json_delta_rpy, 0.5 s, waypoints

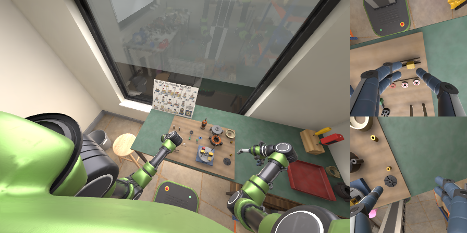R 454 -386 158, 0 -3 -100, -26 -96 3, 108, tips 0 -63 145, 12 62 146, -12 62 146. L 398 170 82, -1 -2 -100, 32 95 -2, 29, tips 0 24 146, 12 -22 147, -12 -22 147. Base. Camera 101 21 961, 54 17 -82, 29 -96 0

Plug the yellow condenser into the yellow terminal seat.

{"right": {"grip": 0.86, "thumb": {"thumb_x": 0.0, "thumb_y": -0.3, "thumb_z": 0.3}, "index": {"index_x": 0.0, "index_y": 0.0, "index_z": 0.3}, "middle": {"middle_x": 0.0, "middle_y": 0.0, "middle_z": 0.3}}, "left": {"position": {"x": 0.0, "y": 4.7, "z": -38.8}, "rotation": {"roll": 0.4, "pitch": -0.1, "yaw": -0.9}, "thumb": {"thumb_x": 0.0, "thumb_y": 0.4, "thumb_z": -0.2}, "index": {"index_x": 0.0, "index_y": -0.4, "index_z": 0.4}, "middle": {"middle_x": 0.0, "middle_y": 0.1, "middle_z": -0.3}}}
